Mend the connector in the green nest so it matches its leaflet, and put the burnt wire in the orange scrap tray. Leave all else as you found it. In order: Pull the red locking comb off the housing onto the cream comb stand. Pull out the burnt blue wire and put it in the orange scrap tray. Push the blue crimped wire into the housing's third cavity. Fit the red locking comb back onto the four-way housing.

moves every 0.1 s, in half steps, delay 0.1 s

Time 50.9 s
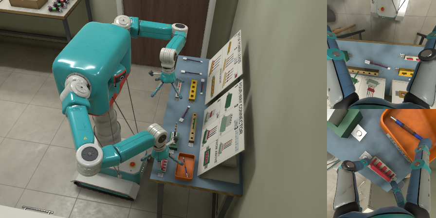C547 R507779418513599497482499402068t500459623i592500612m500541623r404500608e440713381 L516753513503599487439513578126t500605599i604500600m500396600r396500600e529711589

R498498499
Rt500508500m500492500
Rt500512500m500488500
Rt500504500m500497500
Rt500504499i503500497m500493498r501500501
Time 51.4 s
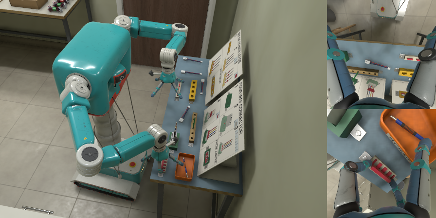C547 R507779418513599497482499402058t500465623i592500612m500536623r404500608e440714381 L516753513503599487439513578126t500605599i604500600m500396600r396500600e529711589

Ri502500498m500493498r502500502
Rt500508498m500489498
Ri502500498m500490498r502500502
hold
Ri503500498m500489498
Rt500508498m500488497r501500501
Rt500509498i502500498m500486497
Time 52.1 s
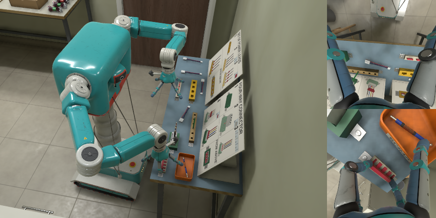C547 R507779418513599497482499402057t500465623i590500614m500535623r406500611e440714381 L516753513503599487439513578126t500605599i604500600m500396600r396500600e529711589

R499488502t500510498m500485496r501500501
R499468502t500511497i499500501m500484495r501500501
R501452514t500512497i497500502m500485495
R503444536i496500503m500483495r501500501
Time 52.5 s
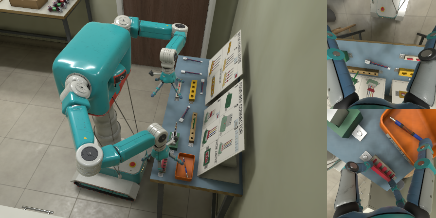C547 R507777418513599497482499402052t500467623i592500612m500532623r407500612e440712381 L516753513503599487439513578126t500605599i604500600m500396600r396500600e529711589

R507444563t500514496i498500502m500482494
R513450582501500498500i497500502m500481494r502500501
R514464596t500515495m500479493
R516482602t500516495i499500501m500477492r501500501
